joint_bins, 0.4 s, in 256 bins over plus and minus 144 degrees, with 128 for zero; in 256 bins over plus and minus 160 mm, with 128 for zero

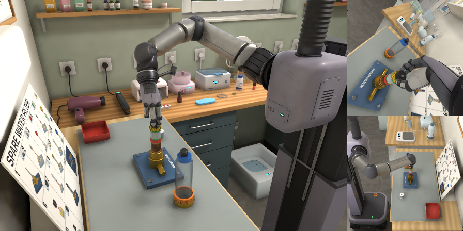R joints 133 56 47 105 -43 -54 -50, 462 -127 187, 0 -2 -100, 22 97 -2, 21, tips 13 23 104, 20 56 105, 4 57 105, -8 36 47. Torso joints 789. Base. Camera 653 501 533, -33 -83 -45, -93 37 -1

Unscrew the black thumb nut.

119 115 135 111 131 101 92 19 128 127 129 128 127 128 129 128 128 128 128 128 129 128 128 128
